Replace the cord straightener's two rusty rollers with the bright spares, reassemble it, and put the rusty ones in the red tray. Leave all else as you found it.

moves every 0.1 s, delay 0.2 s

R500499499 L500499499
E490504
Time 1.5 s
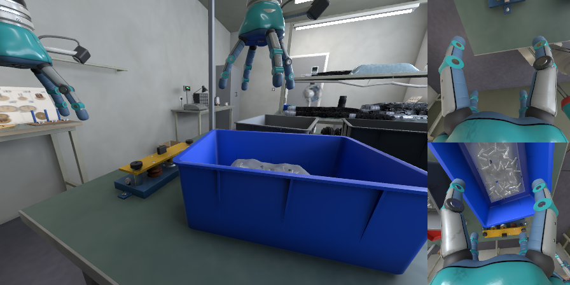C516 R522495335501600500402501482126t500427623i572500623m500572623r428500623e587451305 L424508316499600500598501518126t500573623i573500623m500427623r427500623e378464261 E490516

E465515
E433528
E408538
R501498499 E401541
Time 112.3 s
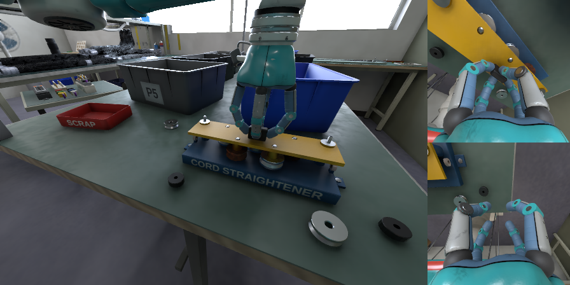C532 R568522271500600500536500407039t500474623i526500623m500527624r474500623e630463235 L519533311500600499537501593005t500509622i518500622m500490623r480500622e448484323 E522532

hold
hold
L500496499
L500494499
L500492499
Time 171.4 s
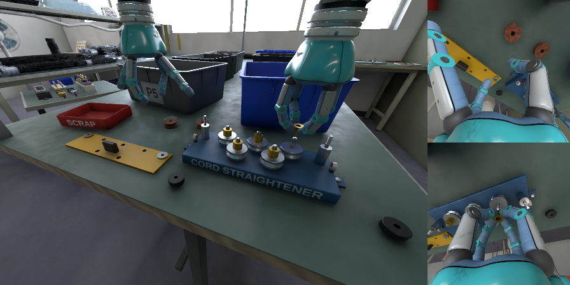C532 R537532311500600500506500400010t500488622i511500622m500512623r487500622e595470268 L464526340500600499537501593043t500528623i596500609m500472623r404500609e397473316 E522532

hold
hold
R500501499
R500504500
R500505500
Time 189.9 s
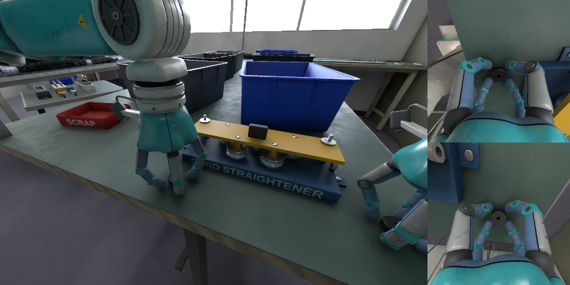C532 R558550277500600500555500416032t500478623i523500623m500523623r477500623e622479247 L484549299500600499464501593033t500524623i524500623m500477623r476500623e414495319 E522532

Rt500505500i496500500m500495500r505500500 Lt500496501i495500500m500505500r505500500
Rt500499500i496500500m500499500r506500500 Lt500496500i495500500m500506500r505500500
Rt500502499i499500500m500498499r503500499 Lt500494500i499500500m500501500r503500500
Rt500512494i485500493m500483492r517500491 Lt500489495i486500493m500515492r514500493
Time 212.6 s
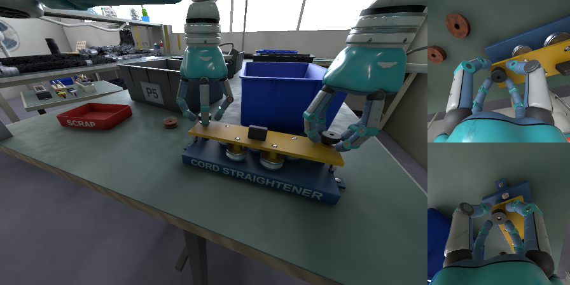C532 R549534306500600500401500488036t500475623i525500623m500525623r475500623e606472262 L495533328499600500599501515037t500525623i525500623m500475623r475500623e423480324 E522532

R500499500500447499500 L500498499500447501500
R499499499501447499500 L499499499500448500500
R499498499501448500500 L500499499500448500500
R500498499500448500500 L500498499500448500500
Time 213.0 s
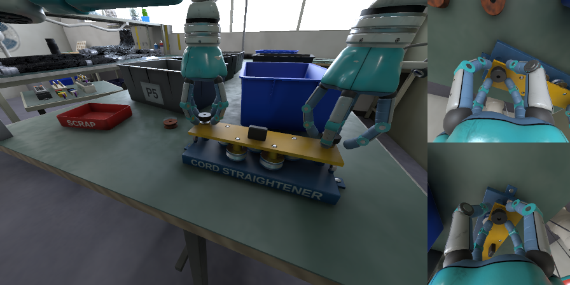C532 R549534306500600500430499429036t500475623i525500623m500525623r475500623e605471262 L495533328499600499567501574037t500525623i525500623m500475623r475500623e423482324 E522532

R500498499500451500500e500497500 L500498499500451500500
R500499499500469500500 L499499499500469500500
R500498500501488500500 L500499499500488500500
hold
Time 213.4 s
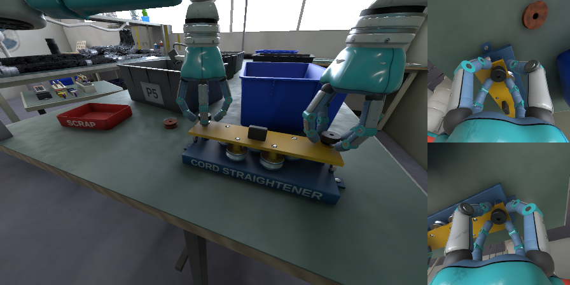C532 R549534306500600500507500400036t500475623i525500623m500525623r475500623e605471262 L495533327500600499490501599037t500525623i525500623m500475623r475500623e423484323 E522532

R500499499500500500500
Rt500504500i495500500m500496500r505500500 L499498500t500497500i496500500m500503500r504500500
R499498499500501500500t500505500i494500500r506500500 L499498499500501500500t500496500m500504500r505500500
R499498499500503500500t500505500m500495500 L500498499500503500500t500496500i496500500
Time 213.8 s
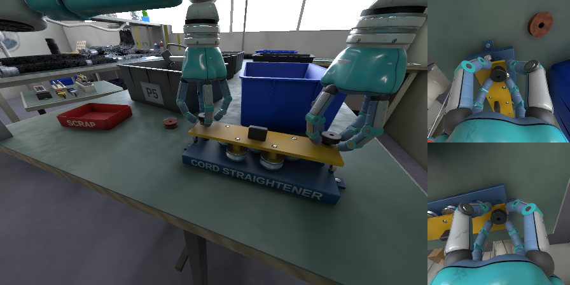C532 R549534306500600500518500402036t500475623i525500623m500525623r475500623e606471262 L495534327500600499479501598037t500525623i525500623m500475623r475500623e423484323 E522532

R500498500500504500500t500505500i494500500m500495500r506500500 L500499499500504500500t500496500i495500500m500504500r505500500
R500499500500504500500t500505500i494500500m500495500r506500500 L500499500500504500500t500496500m500504500r505500500
R500499499500506500500t500503500i494500499m500499500r501500499 L499499500500506500500t500496500i495500500m500504500r505500500
R500499499500512500500t500505497i491500495m500492496r510500495 L500498499500512500500t500496500i501500500m500504500r501500500
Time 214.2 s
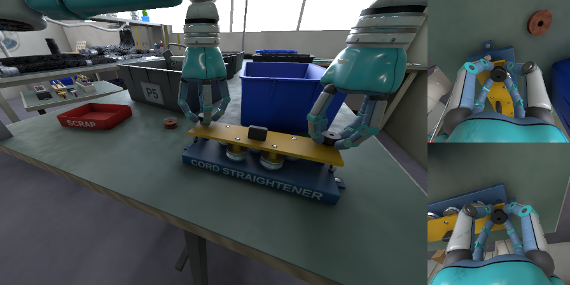C532 R549534306500600500514500401025t500481623i519500624m500520623r480500624e606471262 L495533327500600499483501599027t500520623i520500623m500479623r481500623e423484323 E522532

R500499499500528500500t500514492i478500487m500479488r522500487 L500499499500528500500t500493497i487500494m500512495r513500494
R499499499500543500500t500517490i475500484m500475485r527500484 L500499499501543500500t500486492i477500487m500522488r523500486
R499498499500551500500m500476487 L499499499501551499500t500484490i474500485m500524485r525500484
R499498499500552500500m500477487e500499500 L499498500500552499500t500485491i476500486m500523486r524500485
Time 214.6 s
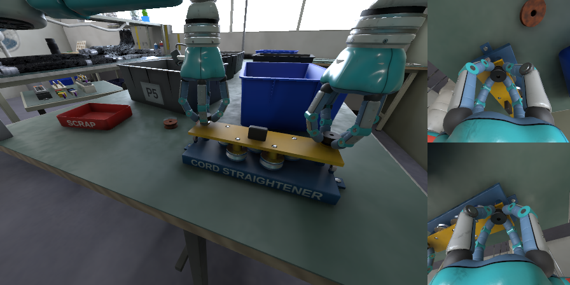C532 R549534306500600500484500401022t500483623i517500623m500518622r482500623e606471262 L495534327500600499513501599023t500518623i519500623m500482623r483500623e423483324 E522532

R499498499500552500500 L500498500500552500500m500522487r523500486
R499498500500553500500 L500498500501553500500
R499498500500552501500 L500498500501552500500t500483490i474500483m500525484r526500483
R499498500500553501500t500517490i474500484m500476486r526500484e500499500 L499498500500552499500t500481489i471500481m500528482r529500481
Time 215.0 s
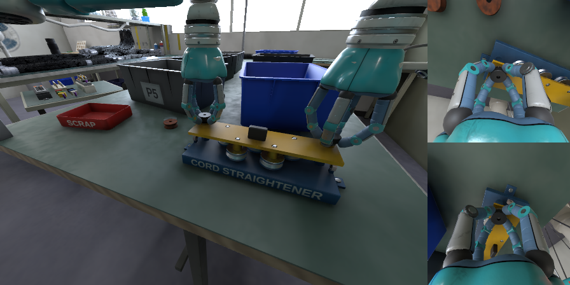C532 R549534306500600500420500440021t500483622i517500623m500518622r482500623e606471262 L495534327499600499578501563021t500517622i518500622m500482622r483500623e423482324 E522532

R500498500500553500500t500519489i471500481m500473483r529500482 L500497500500552499500t500479487i468500478m500530478r532500477
R499498500499553500500t500521487i469500478m500470480r531500479 L500497500501553499500m500530479
R499498500500552501500t500522486i468500477m500469479r533500477 L500498500501553500500
R500498500500552501500 L500497500501553500500
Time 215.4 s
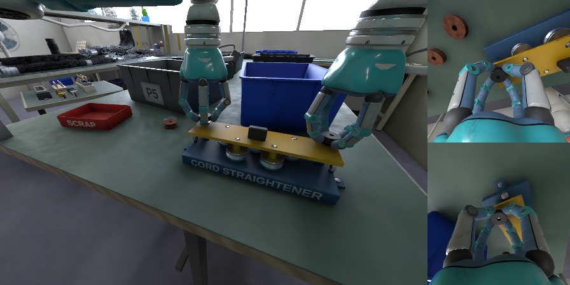C532 R549534306500600500401500512021t500483622i517500623m500518622r483500623e606472262 L495534327499600499600501491021t500517622i517500622m500483622r483500622e423480324 E522532

R500498500500552500500e500499500 L500497500500552500500
R500498500500553500500 L500497500500552499500
R500498500500553500500 L500497500500552499500
R500498500500553500500 L500497500501553500500
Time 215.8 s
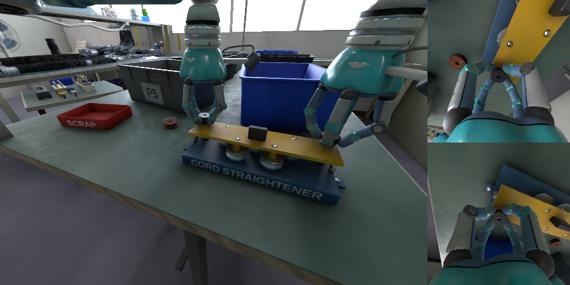C532 R549534306500600500437500578021t500483622i517500623m500518622r483500623e606473262 L495534327499600500565501424021t500517622i517500622m500483622r483500622e423479324 E522532

R500498500500552500500e500500500 L500497500501553500500
R500498500500552500500 L500497500500552499500
R500498500500553500500 L500497500500552499500
R500498500500553500500 L501497500501553500500
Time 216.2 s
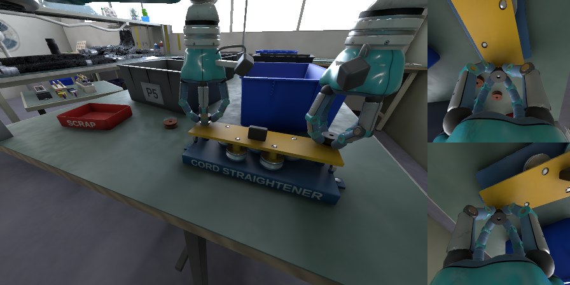C532 R549534306500600500508500600021t500483622i517500623m500518622r483500623e605473262 L495534327500600501494501400021t500517622i517500622m500483622r483500622e423477324 E522532

R500498500500552501500e500500500 L501497500501553500500
R500498500500553500500 L500497500500553500500
R500498500500552500500 L500497500500552499500
R501498500500549500500 L501497500500548499500
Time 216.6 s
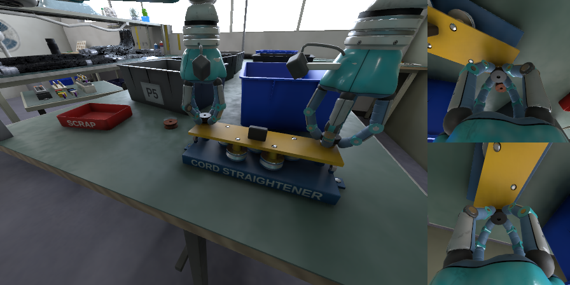C532 R549534306500600499576500565021t500483622i517500623m500518622r483500623e605474262 L495534327500600501426501433021t500517622i518500622m500483622r483500622e423476324 E522532

R501497500500531500500 L501497500501531500500t500481489i471500482m500527482r529500481
R500498500500512500500 L501497500501512500500t500479487i469500479m500530479r531500478
hold
Li468500478
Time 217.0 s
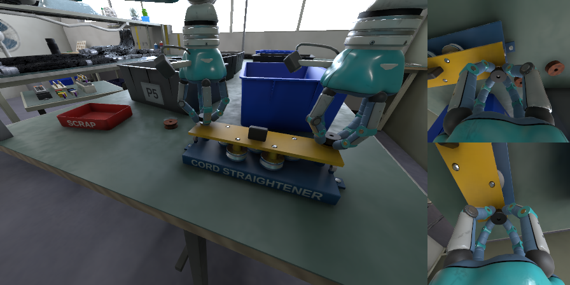C532 R549534306500600499599500515021t500483622i517500623m500518622r483500623e605475262 L495534327500600500402501482021t500517622i518500622m500483622r484500622e422476324 E522532

Rt500517490i474500484m500476485r526500484 Lt500484491i475500485m500524486r525500485
R501497499501498500500t500506497i490500496m500491496r510500496 L500497499500498500500t500494497i491500496m500509496r509500496
R501498499501496500500t500499500i501500500m500501500r499500500 L500497499500497500500t500501500i501500500m500499500r499500500
R500498499500492500500t500498500i502500500m500502500r498500500 L500498499500493500500t500502500i502500500m500498500r498500500
R500498499500486500500t500497500i503500500m500503500r497500500 L500498499500486500500t500503500i503500500m500497500r497500500
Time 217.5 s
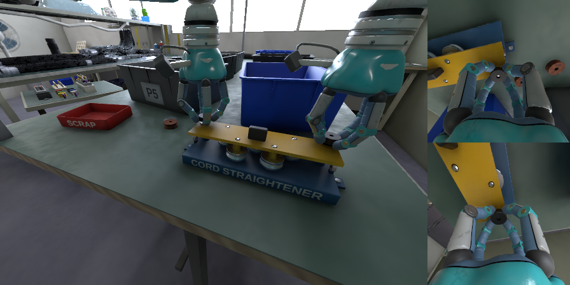C532 R549534306500600500599500515022t500482622i517500623m500518622r482500623e606475262 L495534327501600500402501482022t500518622i519500623m500482622r483500623e422476324 E522532

R500498499500471500500t500497500i503500500m500504500r497500500e499497501 L500498499500470500500t500503500i503500500m500496500r497500500
R500499499500456500500t500495500i505500500m500505500r495500500 L500499499500456500500t500503500i503500500m500497500
R500499499500449499500i505500500 L500499499500449500500
R500499499501447500500m500502501 L500499499499447500500i502500500m500498500r496500500
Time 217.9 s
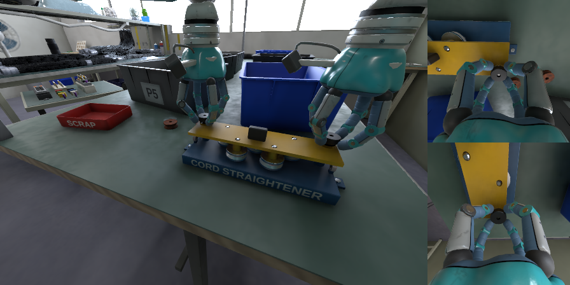C532 R549534306500600500589500546030t500478623i521500623m500522622r478500623e606474262 L495534328501600501413501451030t500522623i522500623m500478623r479500623e422476324 E522532

R499498499501447500500m500501501e501496500 L499499499499447500500t500502500i502500500e500500500
R499499499500448500500 L499499499500448500500m500498500
R499498500500448499500 L500498499500448500500
R500499499500447500500 L500498499500447500500t500501501m500499501
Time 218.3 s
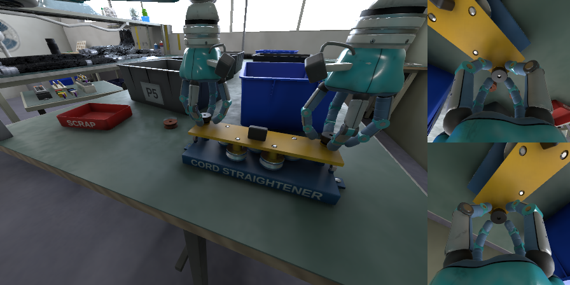C532 R549534306500600500532500595036t500475623i525500623m500525623r475500623e606473262 L495534327500600500471500404034t500524623i524500623m500476623r476500623e423476324 E522532

R500498499501447500500 L500499499500447500500
R500499499501447500500e500497500 L500499499500447500500
R499498500500447499500 L500498499500447500500
R500498500500447499500 L499498500500447500500
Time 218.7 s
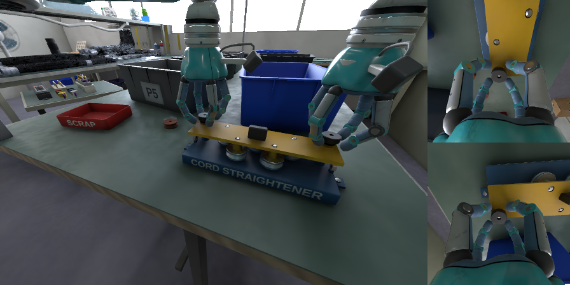C532 R549534306500600500466500594036t500475623i525500623m500525623r475500623e606473262 L495533327499600501537501407037t500525623i525500623m500475623r475500623e423477324 E522532

R500499499500447500500 L499499500500448500500
R500499498500447500500 L500499499500447500500
R499499498501448500500e499497501 L500499499500447500500
R499499499501447500500 L500498499499447500500
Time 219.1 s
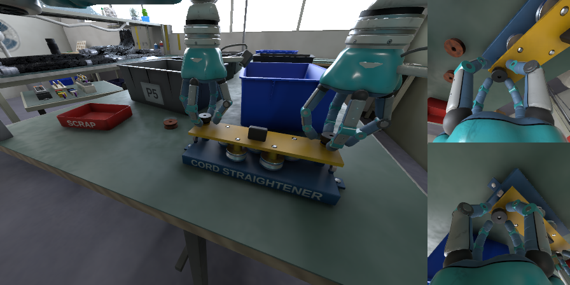C532 R549534306500600500406500534036t500475623i525500623m500525623r475500623e605472262 L495534328499600500595501469037t500525623i525500623m500475623r475500623e423479324 E522532

R500498500500447500500 L499498499499448500500
R500498500500448500500 L500499499500448500500
R500498499501447500500 L500499499500447500500
R500499499501447500500 L500498499500447500500
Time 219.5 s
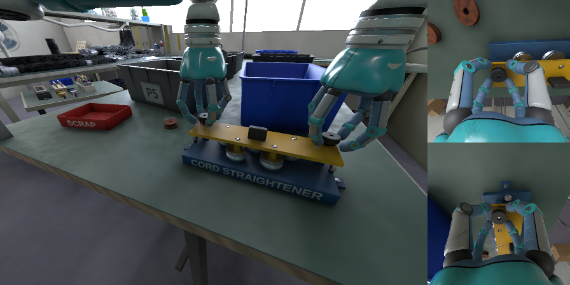C532 R549534306500600500409500458036t500475623i525500623m500525623r475500623e606472262 L495534327499600499590501544037t500525623i525500623m500475623r475500623e423481324 E522532

R500499499501447499500e499497501 L499498499500447501500
R499499499500448499500 L499499499500448501500
R499498499500448500500 L500499500500448500500
R500498500501451500500 L500499499500450500500
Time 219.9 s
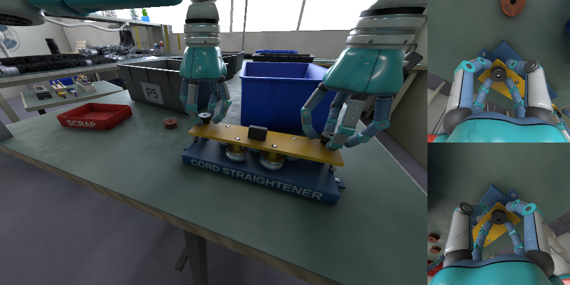C532 R549534306500600500464500407036t500475623i525500623m500525623r475500623e606471262 L495533327500600499533501594037t500525623i525500623m500475623r475500623e423482324 E522532

R500498499501469500500 L500499499500468500500
R500498499500488500500
hold
R500499500500500500500
